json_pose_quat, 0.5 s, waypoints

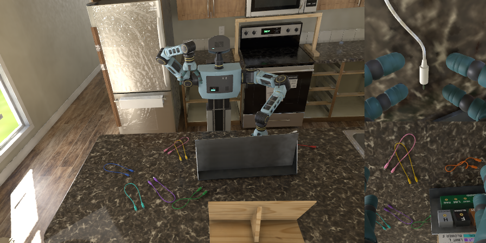R 363 -195 450, 0 0 -100, 0 100 0, 112, tips 19 -66 131, 19 66 131, -19 66 131, -19 -66 131. L 511 241 31, -4 2 -100, 50 87 0, 36, tips 19 26 110, 19 -26 110, -19 -26 111, -19 26 110. Base. Camera 1915 -90 1146, -84 -10 -54, -7 99 -8
{"right": {"position": [0.363, -0.195, 0.450], "rotation": [0.000, -0.001, -1.000, 0.000], "gripper": 0.112, "thumb": [0.019, -0.066, 0.131], "index": [0.019, 0.066, 0.131], "middle": [-0.019, 0.066, 0.131], "ring": [-0.019, -0.066, 0.131]}, "left": {"position": [0.511, 0.241, 0.031], "rotation": [0.020, -0.259, -0.966, -0.004], "gripper": 0.036, "thumb": [0.019, 0.026, 0.110], "index": [0.019, -0.026, 0.110], "middle": [-0.019, -0.026, 0.111], "ring": [-0.019, 0.026, 0.110]}, "base": [0.000, 0.000, 0.000]}

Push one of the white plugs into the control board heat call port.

{"right": {"position": [0.362, -0.195, 0.450]}, "left": {"position": [0.512, 0.240, 0.017], "rotation": [0.018, -0.262, -0.965, -0.004], "gripper": 0.028, "thumb": [0.019, 0.022, 0.109], "index": [0.019, -0.022, 0.109], "middle": [-0.019, -0.023, 0.110], "ring": [-0.019, 0.022, 0.109]}}
